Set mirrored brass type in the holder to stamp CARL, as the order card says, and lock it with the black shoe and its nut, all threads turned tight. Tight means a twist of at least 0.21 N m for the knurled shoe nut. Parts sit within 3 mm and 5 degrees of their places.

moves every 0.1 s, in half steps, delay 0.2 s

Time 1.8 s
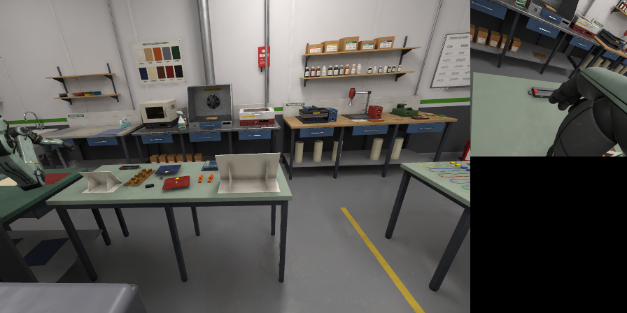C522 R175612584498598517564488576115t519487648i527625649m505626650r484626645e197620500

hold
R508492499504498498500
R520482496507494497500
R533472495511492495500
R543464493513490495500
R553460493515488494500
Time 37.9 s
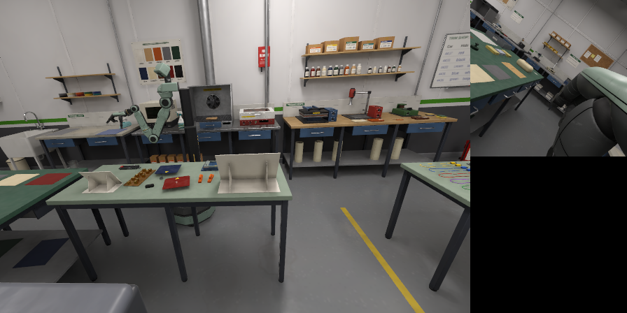C522 R191592737450586491415449485081t519487647i521621650m507554598r486549598e275638755

Rt500501500i499501500r500501494
R509498492500492497500t500504501i499497500m500500499
R519494479502482493500t500507501i500494500
R529494470505472490500t500509501i500491500
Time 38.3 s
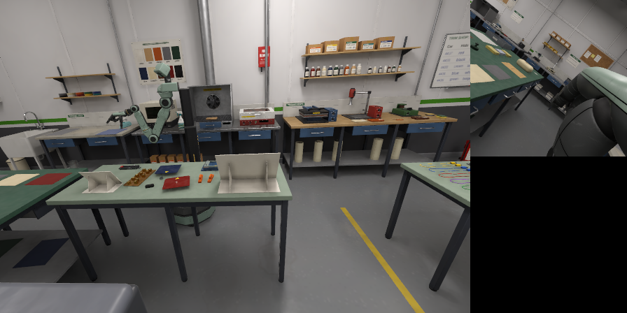C522 R191592736451586491415450484079t520488648i520620650m508552589r487548581e275638755

R537496460503464489500t500510501i500491500
R545498452502456490500t500510500i500490500
R555502445502450490500t500511500i500490500
R566510435502446493500t500510500i500489500
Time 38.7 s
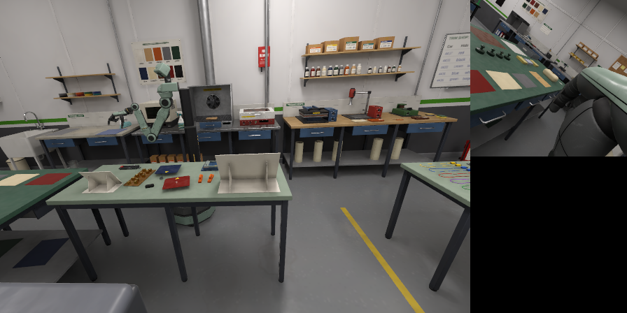C522 R199591728460590483418456463063t520499649i520609650m508553590r487548580e271635756

R571518427502442496500t500510500i500489500
R579524423500440500500t500510500i500489500
R582530420500442503500t500509500i500489500
R584536420500444508500t499509500i500489500
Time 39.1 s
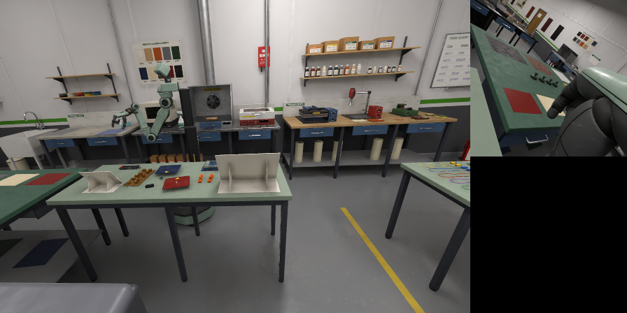C522 R214594713472591471439460432043t520512649i520595650m508553590r487548580e270635756

R584538420500446511500t500510500i500494500
R583542422500448511500t500510500i500495500
R583546422498450513500t500500499i500497499
R583548425498452513500t501509498i502486497m500500498r500500498
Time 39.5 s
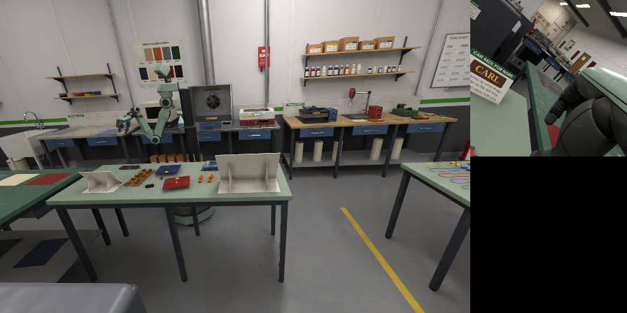C522 R233602695479590462475458413025t519524649i520584650m508553590r487548580e280640752

R583548425500452514500t500502500i500499500m499500500r500500501
R581552423498452516500t500503501m500500501r500500501
R580554425498452516500t500502500i500501500m500500501r500500501
R579556426500452517500t500502500i500502500
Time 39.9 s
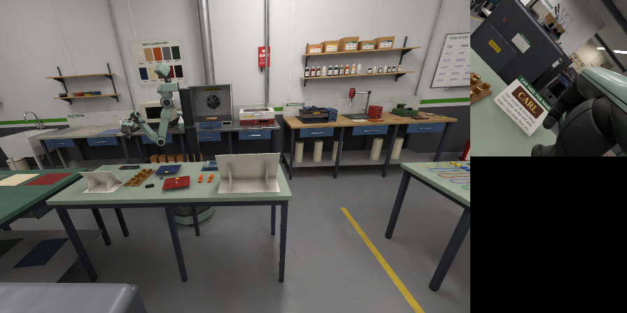C522 R251612678484588456512458410016t520530648i521577649m508553589r487548579e293645749

R579558426500452517500
R577560427500450517500i499503501
R578562429501450518500
R576562429502452520500
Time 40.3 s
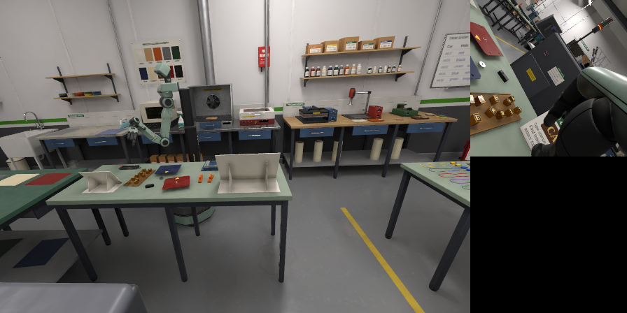C522 R269625661489587452549462421016t520531649i521580650m508553590r487548580e303647746

R576562429502450520500
R573562434502450520500
R565560438502454520500
R560556444504458519500
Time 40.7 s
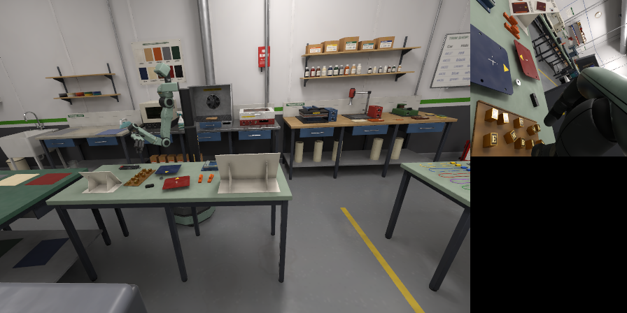C522 R285638646494587451580474446017t520531649i520581650m508553590r487548580e305646740

R554552449505460517500
R546548459504462516500
R541544464502466514500
R533540468501468510500
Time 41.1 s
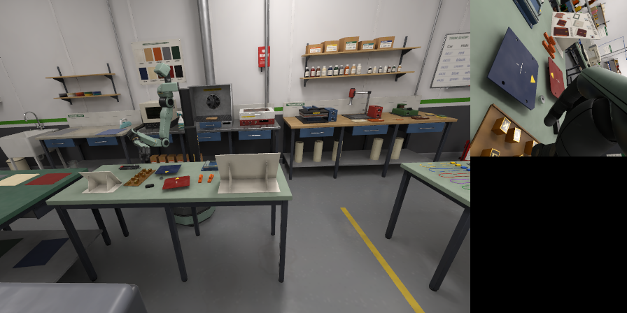C522 R298650634498588452596488473017t520531649i520581650m508553590r487548580e306644731

R526534475501472510500
R519528482500476508500
R514524489500478508500
R507516493500486506500
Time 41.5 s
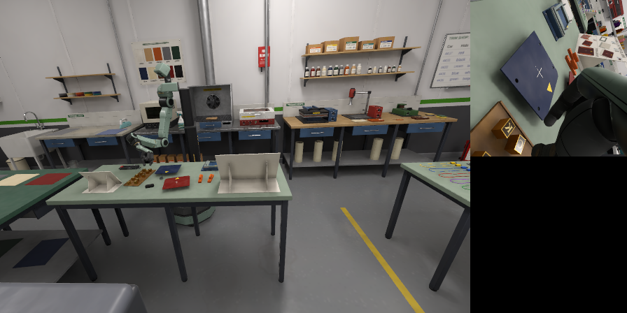C522 R305659627501588453600497496017t520531649i520581650m508553590r487548580e306641723

hold
hold
R493508498
R485516495
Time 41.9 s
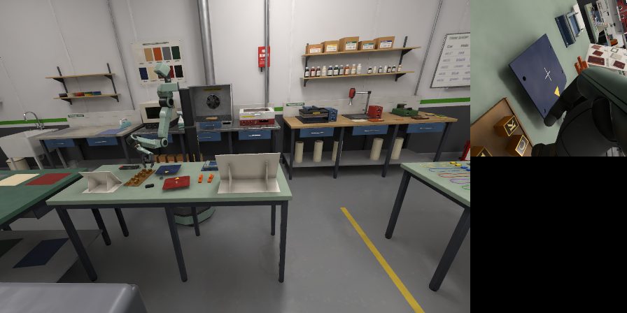C522 R307662626502588453600500505017t520531649i520581650m508553590r487548580e306640720

R483520494
R486524497500498500500
R492526497
R497526500
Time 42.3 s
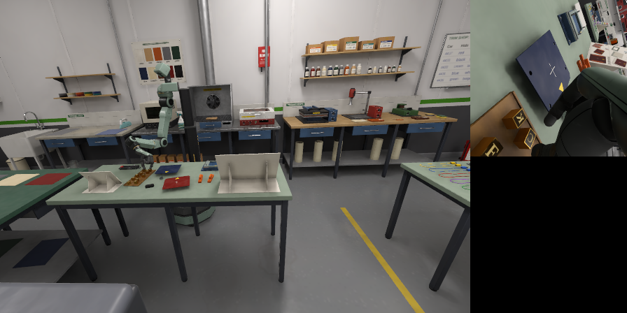C522 R304666625502588453600500505017t520531649i520581650m508553590r487548580e305640720

R500524500
R500520500
R500510500
hold
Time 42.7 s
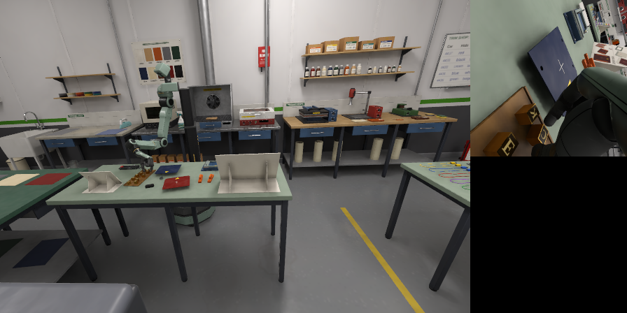C522 R303671625503588453600500506017t520531649i520581650m508553590r487548580e305640721

hold
Rt499504500i500496500
Rt500505500i501494500
Rt500505500i501494500
Rt500504500i501495500
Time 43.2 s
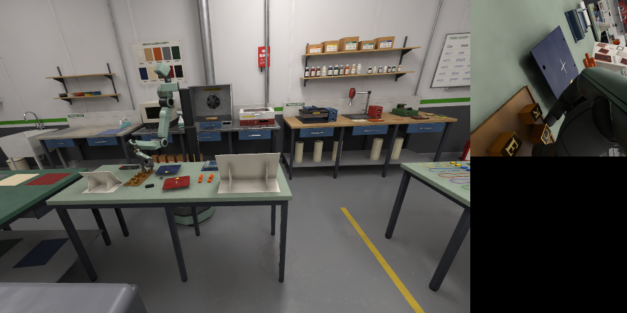C522 R303672625503588453600500505014t519533649i520579650m508552589r487548580e306640721

Rt500502499i500497499
Rt501507498i501491497m500500498r500500498
Rt501513496i502486495m500500496r500500496
Rt501515496i502486496
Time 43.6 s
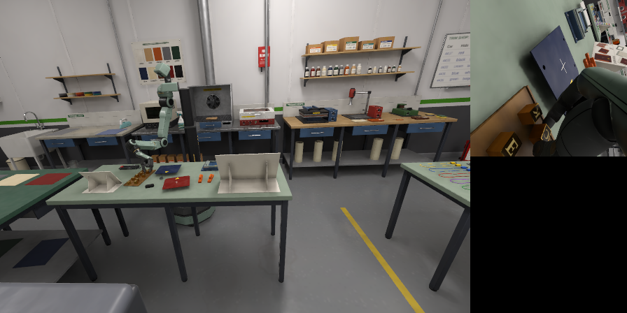C522 R303672625503588453600500505010t520535649i521575650m508553589r487548580e306640721

R500490500t501515496m500500496r500500496
R500474500m500500496r500500497
R497464503500506500500m500500496r500500497
R493458504501514499500m500500496r500501497
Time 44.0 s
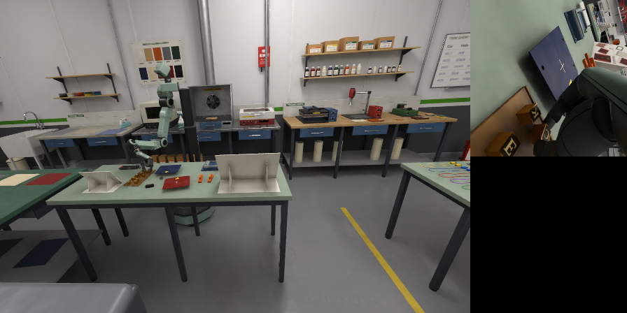C522 R303671625503588453600500505008t519536648i521574650m508553585r487549575e306640721

R481460512501524499500
R463466522501536499500m500500496r500501497
R441474531497546494500
R425478537492552491500m500500497r500501497
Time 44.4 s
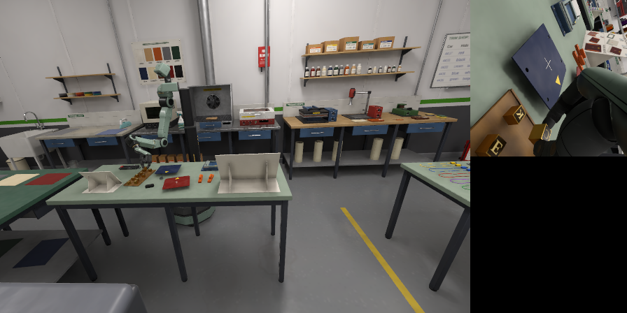C522 R299662627496589454600500491008t519536648i521574650m508553580r487549571e305641722

R414484546490554490500m500501498
R404488552490556487500
R399492554489556486500t502514496m500501499r500501499
R399498551490556487500
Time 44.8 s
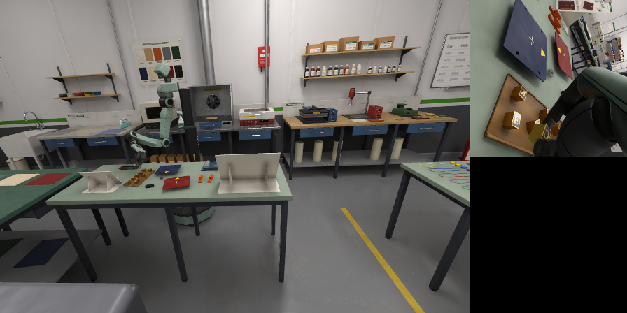C522 R282657636484587454588491453008t519536648i521574650m508554576r487551568e306645734

R402502548495554489500
R410504544499552490500
R418506539503550492500
R425508535507546496500
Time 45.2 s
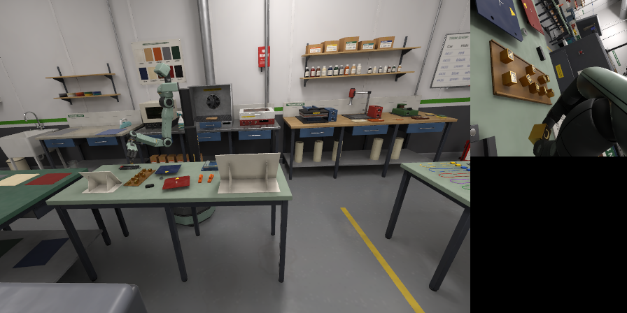C522 R259657647475587457560479423008t520537648i521574650m508554576r487551568e308648745

R433510531511544500500
R441512525514544503500
R453514520517542506500
R461516514520538509500
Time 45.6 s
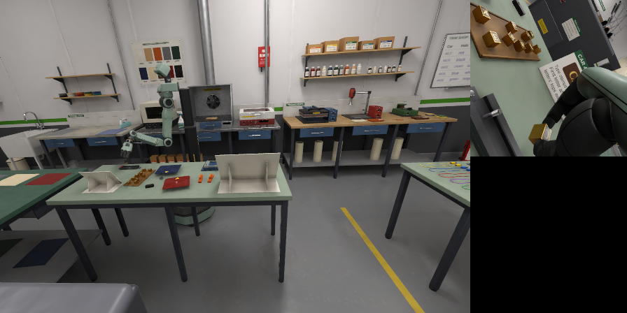C522 R243659655466590473528482406008t520537648i521574650m508554576r487551567e309648748

R471518508518534510500
R481520504517530512500
R490514501512520510500
R497506500507508507500
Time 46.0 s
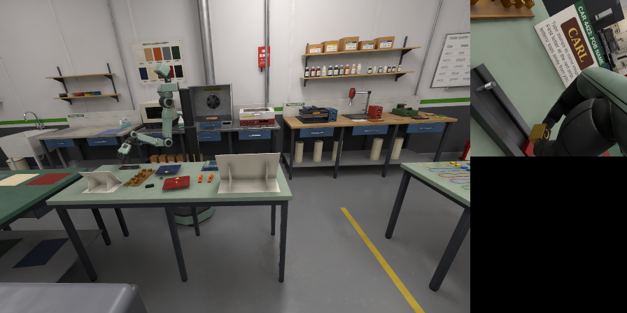C522 R234663659457590496501496400008t520537648i521574650m508554576r487551567e309648747

R500500500503502503500
hold
R500500500
R501504499499500501500
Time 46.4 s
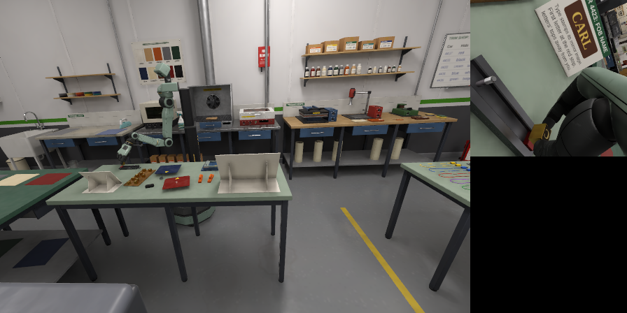C522 R233664660454589503494500400008t520537648i521574650m508554576r487551567e310648746

R500510497497502500500
R500514497
R500516500499500499500
R500516500
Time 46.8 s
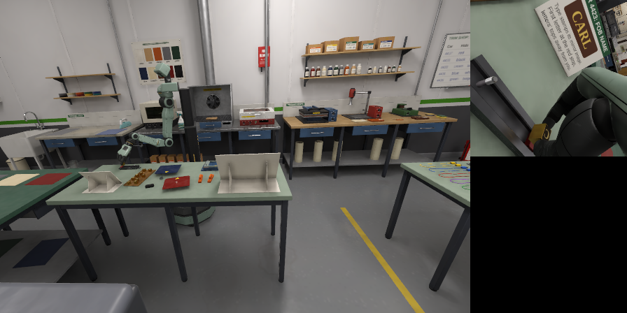C522 R233666660454589502494499400008t520537648i521574650m508554576r487551567e311648746

R500516500
R499512501
R496510501
R496508501
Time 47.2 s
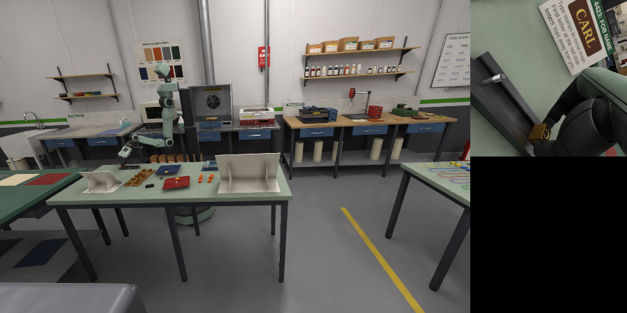C522 R233669659454589502494499400008t520537648i521574650m508554576r487551567e312649747

hold
hold
hold
Rt501507498i501493498
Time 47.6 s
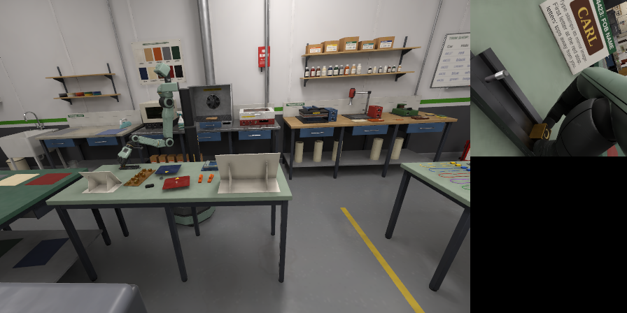C522 R233671660454589501494498400008t520537648i521574650m508554576r487551567e312649748

Rt501500500i500499500
Rt500499500i500501500
hold
Rt500499500i500501500
Rt500499500
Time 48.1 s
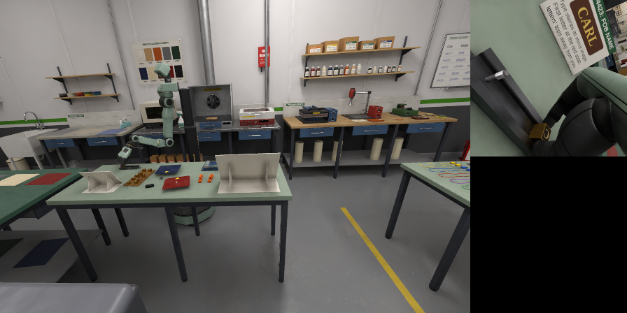C522 R233671660454589501494498400011t520535648i521576650m508554576r487551567e312649748

Rt500496500i500504500
hold
Rt500498500i499504499
Rm500499504r500498504
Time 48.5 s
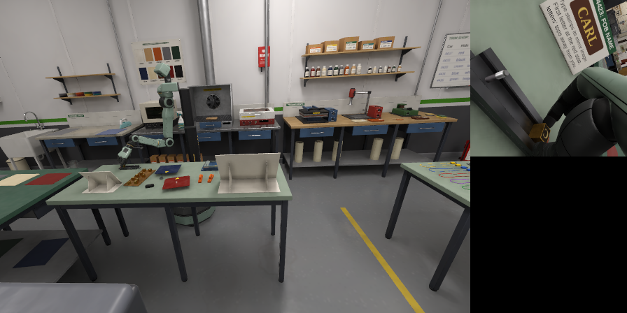C522 R233671660454589502494498400015t520533648i521579650m508554576r487551567e312649748

R499490499m500499507r500499506
R499476499m500500507r500499506
R501464499496502498500m500501505r500499507
R506462497487502493500m500501504r500499506
